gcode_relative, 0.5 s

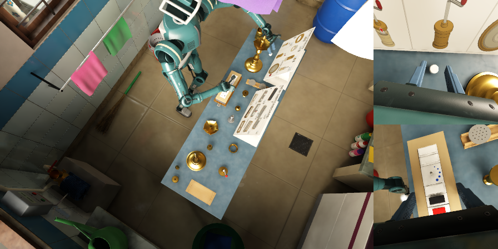R 423 -9 818, 1 53 -85, 100 -1 0, 89. L 590 451 814, 53 -10 -84, -19 -98 0, 42. Base. Camera 634 -853 2437, -20 24 -95, 87 49 -6

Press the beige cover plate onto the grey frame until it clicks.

T1 G91 G1 X0.4 Y0.4 Z12.9 A0.0 B0.0 C0.0 S81.4
T2 G91 G1 X-0.8 Y0.4 Z-0.6
